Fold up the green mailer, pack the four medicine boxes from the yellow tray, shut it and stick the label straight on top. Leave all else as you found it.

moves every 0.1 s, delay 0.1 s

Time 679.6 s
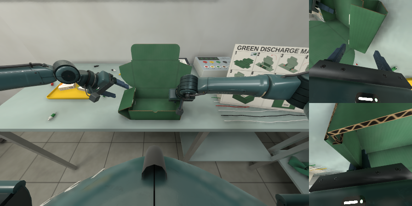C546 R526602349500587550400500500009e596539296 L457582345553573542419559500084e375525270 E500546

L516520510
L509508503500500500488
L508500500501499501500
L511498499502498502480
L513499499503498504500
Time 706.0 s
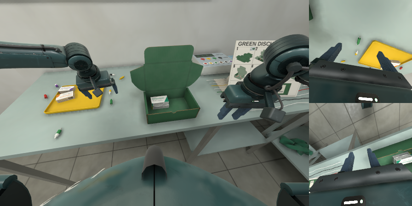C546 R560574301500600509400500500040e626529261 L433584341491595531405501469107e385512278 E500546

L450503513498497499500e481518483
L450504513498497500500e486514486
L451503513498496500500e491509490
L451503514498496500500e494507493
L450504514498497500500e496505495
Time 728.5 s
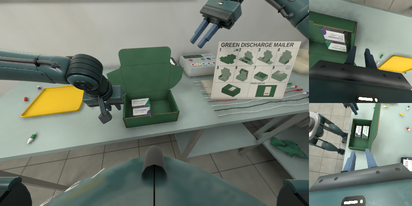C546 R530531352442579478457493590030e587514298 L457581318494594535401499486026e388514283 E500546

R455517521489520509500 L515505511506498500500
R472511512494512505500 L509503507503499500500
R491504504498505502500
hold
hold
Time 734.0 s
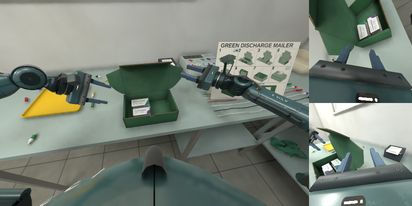C546 R529562358418502557557490582056e620559266 L447574331564564542484565426056e365534250 E500546

R497507501496502504500 L489490509494484473500
R500500500 L492490510494484473500
L495491511494485473500
L498495508496489481500
L500498505498493489500
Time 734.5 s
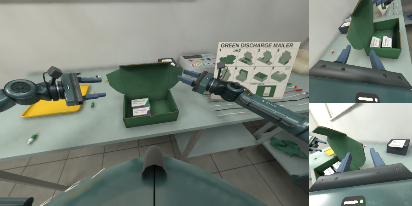C546 R528565359420500560560500580056e618565266 L442569337574534558538551423056e364537241 E500546

L501497503498496493500
L501498503498497494500
L501499503499496493500
L501499502499496493500
L502498502498496494500
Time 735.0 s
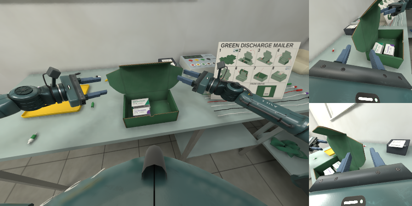C546 R527565359420500560560500580056e618564266 L442568339573525564551542425056e364538241 E500546

L501498503498496494500
L502499503499497493500
L502499503499496493500
L502499504499495492500
L502498504499496492500
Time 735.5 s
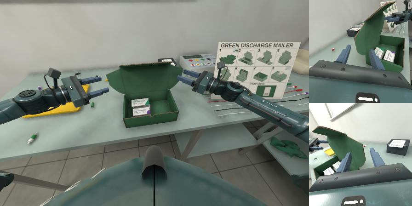C546 R528565359420500560560500580056e618564266 L443567340570518569562533428056e364542241 E500546

L502498504498496493500
L502499504498495493500
L503499503499496493500
L503499504498495492500
L506498508496491485500
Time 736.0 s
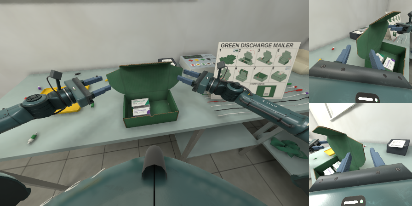C546 R528565359420500560560500580056e618564266 L444567342566510574571522433056e365551240 E500546

L510498511495487479500e512541505
L507498508497490484500e510531504
hold
L500499500500500499500
hold
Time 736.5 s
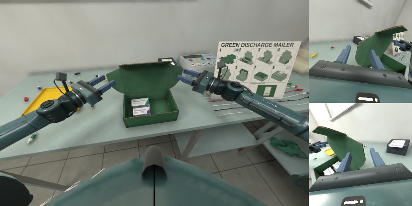C546 R528565359420500560560500580056e618564266 L447565346556500583583500444056e369563242 E500546

hold
hold
hold
R499500500 L501500500
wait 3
R487499508500498500500 L507501507500499500500
R476499515499497500496 L514501514499498499496e505500523
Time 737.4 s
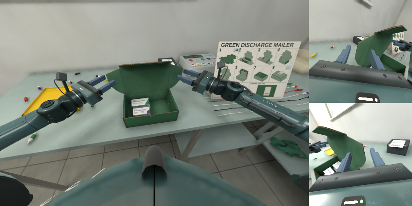C546 R527565359420500560560500580056e618564266 L448565346557500582582500443056e369563242 E500546

R479500511 L514501512499498499500e504498521
R488500502500500500488 L510500504500499500488e503498512
R493499494 L509499496500499501500
R495500491500502500484 L508500494500498500483
R494501490 L509501493500498500500
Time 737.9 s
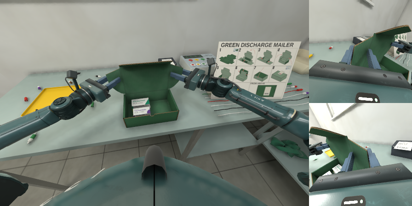C546 R519564362418500558558500582040e613564273 L454565349554500584584500446041e371563251 E500546

R493501490500502500482 L510501492500498500490e501498505
R493501491500503500500 L509500494500497500487e502499506
R494500493500504500490 L508500496500496500485
R496500495500503500493 L505500498
R499500499500501500500 L501500499500499499497
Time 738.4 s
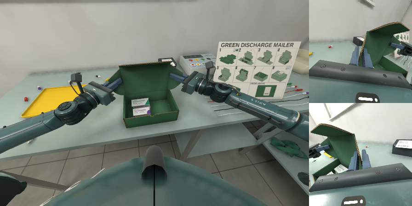C546 R516565357422500562562500578009e615562272 L458565346549500587587500451007e372564253 E500546

L500500500
R500499501500498500515 L500499501500502500517
R499496501500489500500 L501495502500511500500e494487499
R497492501500479500530e493500510 L502491502500522499529e493484498
R497491501500473500500 L502489502500528500500
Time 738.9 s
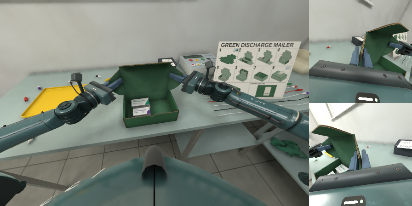C546 R515564357418500557557500582014e614563273 L459564346555500583583500445015e371562253 E500546

R498489501500470500527 L502490501500530501526
R499489500499468500500 L501491501500531500500
R499489500499468500500e467486536 L500489500500532500500
R499489499500470500516 L501487499500531500515
R490485495500480500500 L513485498500520500500e519510528
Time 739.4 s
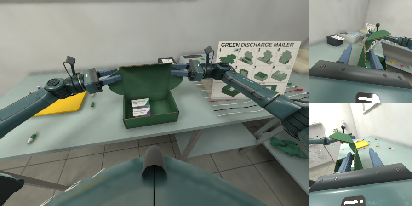C546 R514558358400500503503501600050e602559288 L459559347591500541541499409050e374564259 E500546

R478484490500493500522 L526484497500507500521e515509519
R477489481 L529489490
R481496475 L527496484
R479501480 L526500489500500500500
R474501488 L528501498
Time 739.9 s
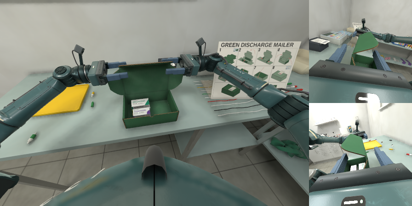C546 R505552350401500486486500599081e597557292 L471552344597500524524499403080e380567267 E500546

R473502494 L528502504
R474503495 L527501504
R484502497 L517500503
R493501498 L506501501
hold
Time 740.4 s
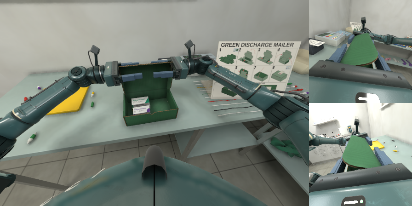C546 R493552346401500487487500599081e594558294 L483553344597500524524499403080e385568273 E500546

hold
R500506487510499502500 L504506487510501502500
R502512474520499504500 L507512475521501504500
R503516470524499505500e514518482 L508516471525500504500
R503519471524498506500e512518482 L508518473524501504500
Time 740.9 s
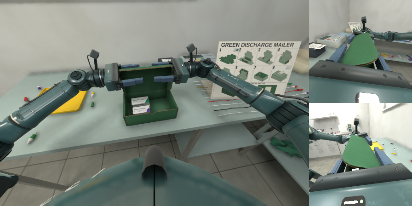C546 R494554341401500487487485598081e597561290 L484555339597500525524515404080e384571270 E500546

R503522473524498505500e508521482 L508521475524501504500
R503523475521498504514e506520483 L507522477521501504515
R507520476506495501500 L502520476506503502500
R511515478488493496525 L498515475488505499527
R512508483470495493500 L495508479470504494500
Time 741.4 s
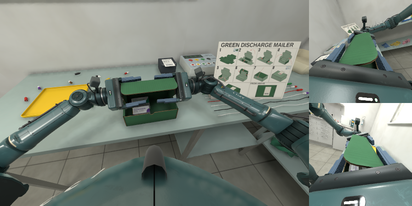C546 R498565327401498484487451586094e603570281 L486565325597499524521549415092e382579258 E500546

R510503489460498492500 L495503485460502492500
R509504498465499493500 L493504494465501493500
R508506504476500495500 L491506501476500495500
R505506505488500497500 L494505503488500497500e497496498
hold
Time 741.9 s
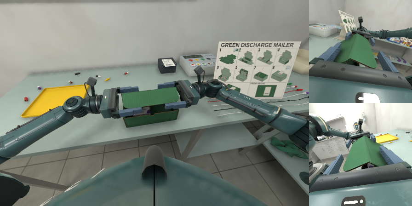C546 R503568323402499479479506598110e608565279 L483568319598500521520493402110e377573254 E500546

R501501501
hold
L500498501500500502460
L497489507498501513460e494477515
L494481516497502524460e494463528
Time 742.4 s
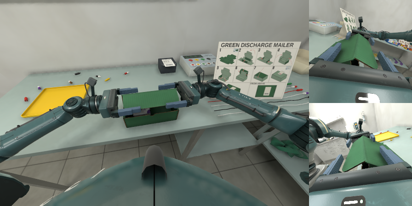C546 R504568323402500479479509597110e608565279 L483569319598501520520490403106e376572255 E500546

R500500500499500500500 L498490528497501528460e505466540
Re501496501 L506504539496500528460
L514513545496500527466
L517518548497500525500
L518523548497500524500
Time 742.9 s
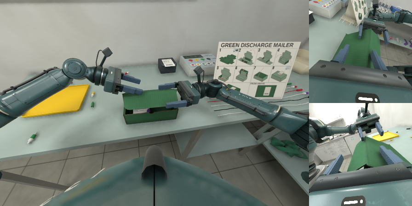C546 R504568323402500479479510597110e608564279 L484567336586548516521494403061e383556278 E500546

L519521547498500524500
L518519546498501524500
L518520544498501523500
L516529534498501520500
L513537520499500515500
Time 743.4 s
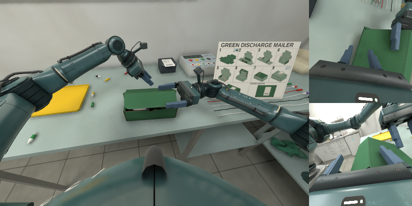C546 R503568323402500479479510597110e608564279 L494580364552584511521499402045e418545304 E500546

L509535503499500508500
L506528490
L504528489500500501500
L504527490
R501501502
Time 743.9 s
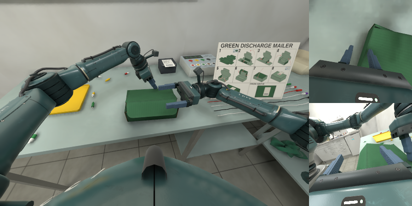C546 R504569323402500479479510597110e608565280 L497588366544589511522501402043e423546305 E500546

hold
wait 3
R501500503
hold
hold
hold
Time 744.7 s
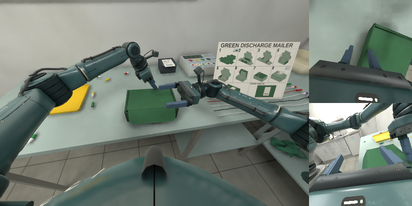C546 R504568324402500479479510597110e608564280 L497588366544589511522501403043e422546305 E500546

R500504511501506500483
R500508520502510500479
R501509516506507501500
R501508508511503502485
R501508506514501502500
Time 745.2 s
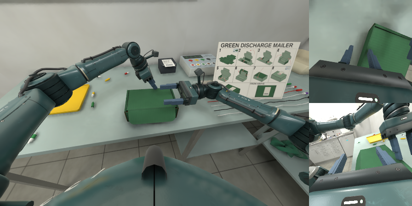C546 R504571329401500489489502599085e608566279 L497588366544589511522501403043e422546305 E500546

R500508508514500501488
R500508509513500501500
R500505510511500501481
R499502510507499501500
R499500509
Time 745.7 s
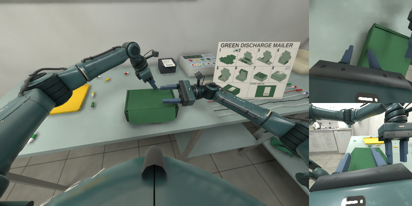C546 R504574333401500489489478597057e605570280 L497588366544589511523501403043e422546305 E500546

R500500506500500500500
hold
hold
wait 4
R500502502
hold
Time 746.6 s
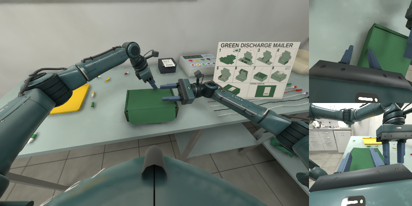C546 R503574335401500489489477597054e604570281 L497588366544589511523501403043e422546305 E500546

hold
hold
R522501493 L502510497e500499500
R543502485 L500499499499502502500
R550505480499500498500 L501494503500507501500
R544509477498500495500e529482470 L502492506501511499500
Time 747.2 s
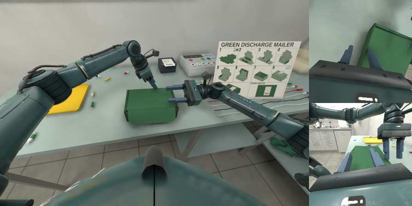C546 R513574331401500489489478597054e609569275 L497588365542590509522500402045e423544305 E500546

R531524474495501487500 L502497506501508499500
R518539471491502479500 L501502504500503500500
R508547469489503474500 L500506502
R503546471490503475500 L500508501
R502528483494502484500 L500508500
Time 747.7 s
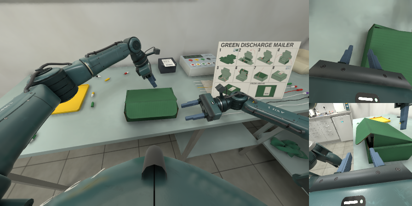C546 R527590316404528491488493599054e622559261 L497587368543590505511500401045e427543306 E500546

R501510495 L500507500
L500507500
hold
hold
hold
hold
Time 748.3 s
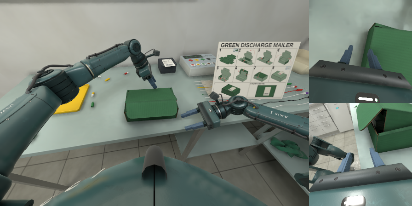C546 R528597312409541491489500599054e624557260 L497589368544590504511499401045e428545306 E500546

R499500500
hold
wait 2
R488499499501499500500
R476497498 L501506500501501500500
R471496498502500500500
